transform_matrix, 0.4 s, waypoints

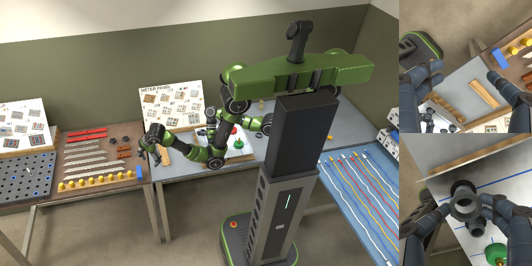R 315 269 106, 1 0 -100, 97 -25 1, 40, tips 0 -29 145, 12 28 146, -12 29 146. L 151 635 261, 0 0 -100, 67 74 0, 64, tips 0 41 145, 12 -40 146, -12 -40 146. Base. Camera -931 596 1423, 72 -15 -68, -22 -98 -2
right matrix: 0.247 0.969 0.009 0.315 0.969 -0.247 0.000 0.269 0.003 0.009 -1.000 0.106; gripper: 0.040; thumb: 0.000 -0.029 0.145; index: 0.012 0.028 0.146; middle: -0.012 0.029 0.146
left matrix: -0.741 0.672 -0.003 0.151 0.672 0.741 -0.001 0.635 0.002 -0.003 -1.000 0.261; gripper: 0.064; thumb: 0.000 0.041 0.145; index: 0.012 -0.040 0.146; middle: -0.012 -0.040 0.146
base: 0.000 0.000 0.000

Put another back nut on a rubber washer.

right matrix: 0.247 0.969 0.003 0.315 0.969 -0.247 0.000 0.277 0.001 0.002 -1.000 0.102; gripper: 0.026; thumb: 0.000 -0.010 0.139; index: 0.012 0.013 0.142; middle: -0.012 0.010 0.141
left matrix: -0.741 0.672 -0.003 0.150 0.672 0.741 -0.001 0.636 0.002 -0.003 -1.000 0.261; index: 0.012 -0.040 0.147
